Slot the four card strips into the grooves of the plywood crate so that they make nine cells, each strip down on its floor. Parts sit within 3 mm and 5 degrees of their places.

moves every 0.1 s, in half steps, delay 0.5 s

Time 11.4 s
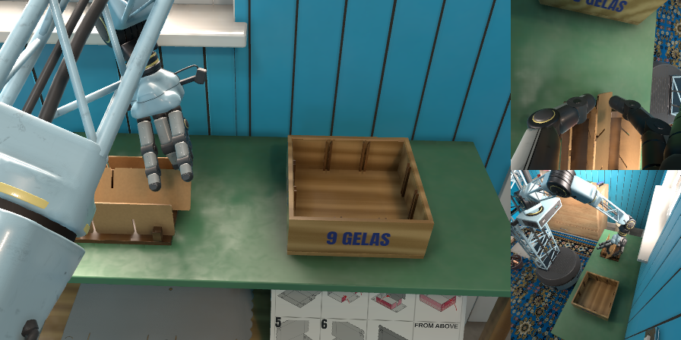C539 R465663461533592478496478402020t500487676i530626656m500530678r470626656e479527395

R500490486
R500490488
R500494486
R500496486
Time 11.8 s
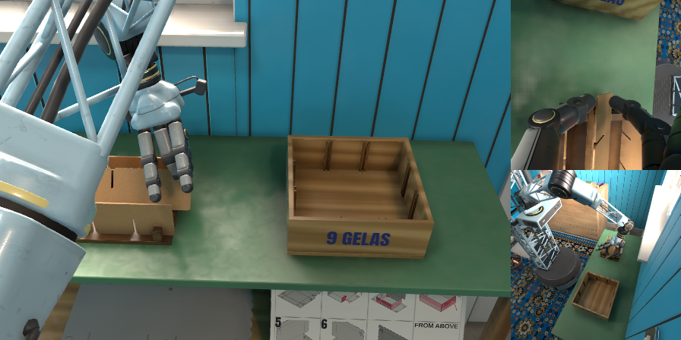C539 R465665459533592479496479402020t500487676i530626656m500530678r470626656e479528396

R500498484
R500500480
R498506480
R496508484e506496496
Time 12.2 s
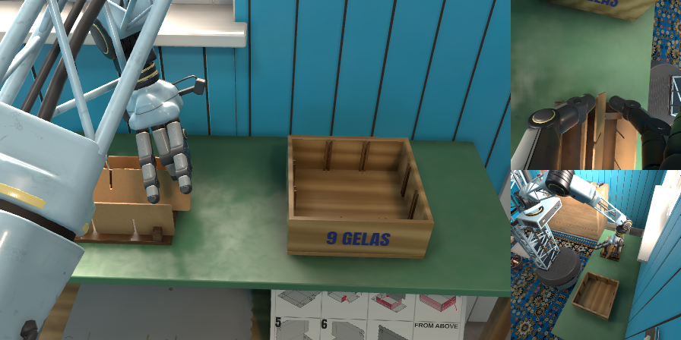C539 R465663457533592479496479402020t500487676i530626656m500530678r470626656e479525394

R488508490
R478506496
R460504500
R446502502
